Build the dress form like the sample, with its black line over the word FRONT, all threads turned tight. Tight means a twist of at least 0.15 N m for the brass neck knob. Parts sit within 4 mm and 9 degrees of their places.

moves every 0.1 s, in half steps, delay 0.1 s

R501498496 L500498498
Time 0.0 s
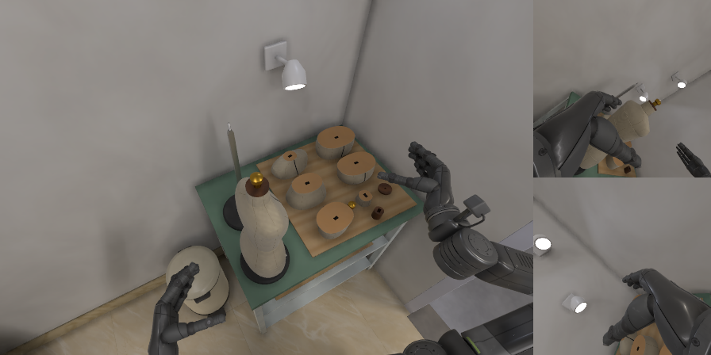C553 R571620352436512576576495565096t515488623i521606624m504606625r487607622l472604602e653645283 L467642288581490557558503418096t515512623i521394624m504394625r487393622l472396602e428716204

R501492496 L501492496
R503482492502500500500e502486498 L503480494502500500500e505484497
R506468491e506470499 L503468492e510470489
R507456491502500502500e509450497 L506456491502500502500e517456484
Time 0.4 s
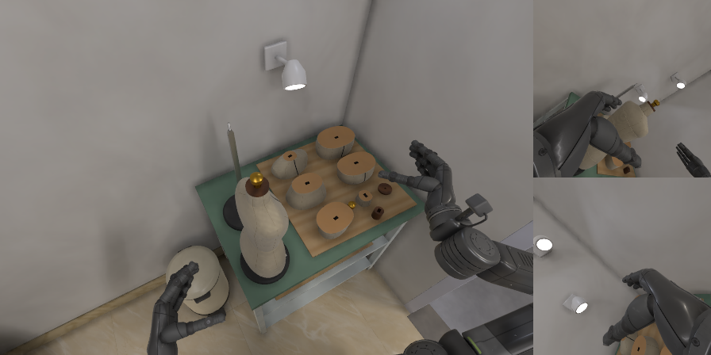C553 R572617352436512576576495565096t515488623i521606624m504606625r487607622l472604602e653644283 L467639288581490557558504419096t515512623i521394624m504394625r487393622l472396602e428715204

R505452493e507438497 L503452492e519450483
R501444496e505430495 L501444496e518442487
R498444498e503430494 L500444498e516442488
R498446498e503432492 L500446500e516444488
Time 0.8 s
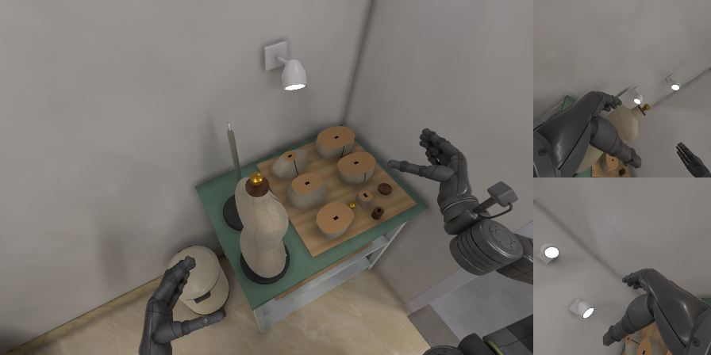C553 R573606351436511576576495565096t515488623i521606624m504606625r487607622l472604602e655632281 L468628287582491557558505418096t515512623i521394624m504394625r487393622l472396602e431704201

R500450498e505436495 L500452498e516448486
R500454498e505440495 L498456498e516452484
R498454498e503440494 L498456498e516452486
R498458498e503442494 L498458498e516454488
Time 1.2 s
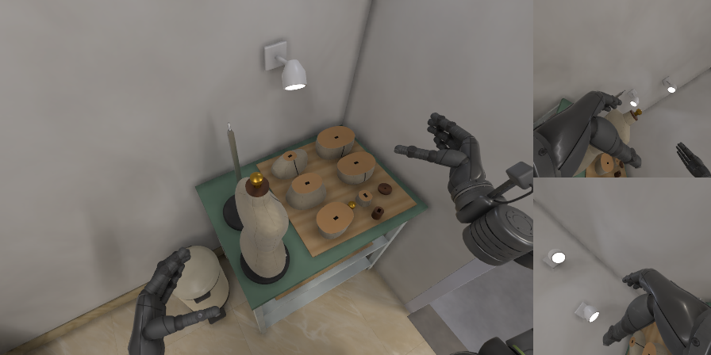C553 R573596351436511576576495565096t515488623i521606624m504606625r487607622l472604602e655618280 L468618287582491557558504418096t515512623i521394624m504394625r487393622l472396602e434692198

R498456498e503442494 L500458498e516454488
R500456498e503444496 L498458498e513454490
R500458498e503446496 L498460498e513454490
R498460498e503446496 L498460500e513456490
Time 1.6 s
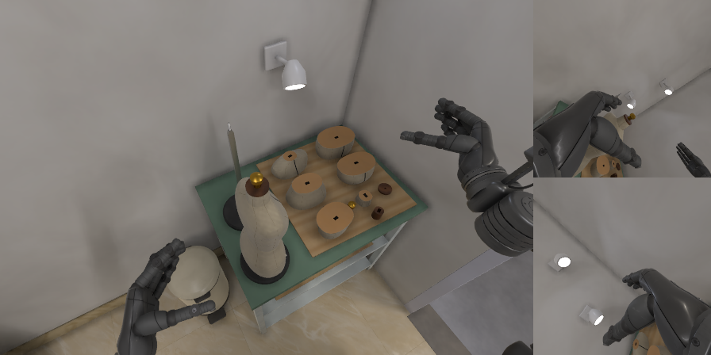C553 R573588351436511576576495565096t515488623i521606624m504606625r487607622l472604602e656606279 L467610287581491557558504418096t515512623i521394624m504394625r487393622l472396602e437683196

R498460498e500446498 L498460500e513456492
R498456500e501444496 L498456500e513454494
R496458499e498446498 L498460500e513456494
R496458499e498446498 L498460500e511456493
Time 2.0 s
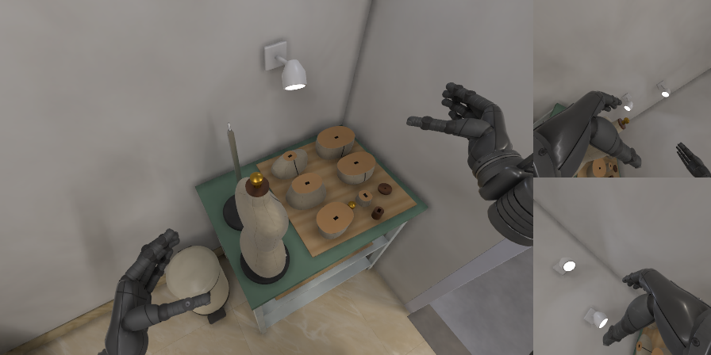C553 R572579351436511576576495565096t515488623i521606624m504606625r487607622l472604602e656595278 L467601288582491557558504418096t515512623i521394624m504394625r487393622l472396602e440673194

R498460500e498448498 L496460499e511456493
R498462502498500498500e500448498 L496462499e511458493
R496468501e500452502 L498472500498500498500e513464492
R496478499e499466504 L498482500e511476493
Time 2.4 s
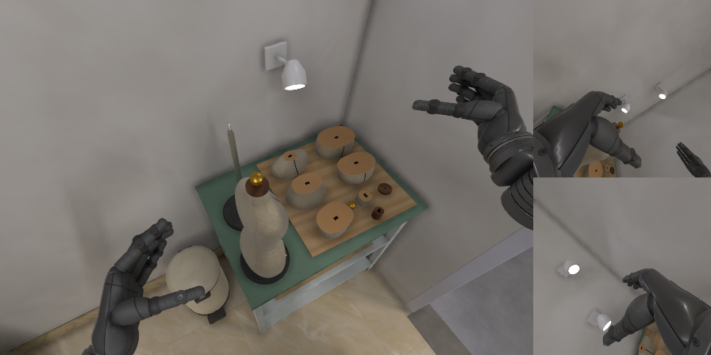C553 R572571352436512576576495565096t515488623i521606624m504606625r487607622l472604602e656583278 L467593288582491557558504418096t515512623i521394624m504394625r487393622l472396602e443664193

R496492500e500484504 L496492501
hold
L498498500
hold
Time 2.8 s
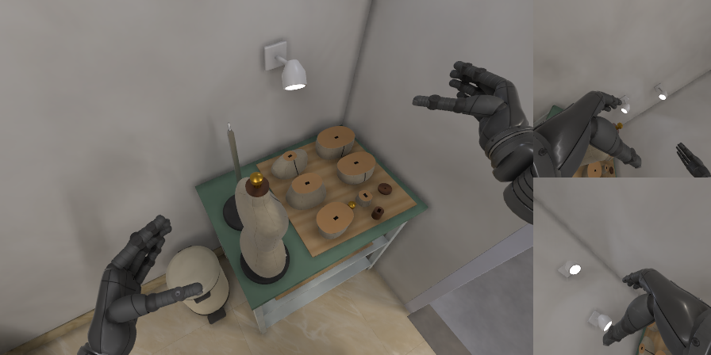C553 R571571352436513576576495565096t515488623i521606624m504606625r487607622l472604602e656579278 L467593288581490557558503418096t515512623i521394624m504394625r487393622l472396602e444661192

hold
L500496496
hold
R498500500498498500500
R498506502496496500500
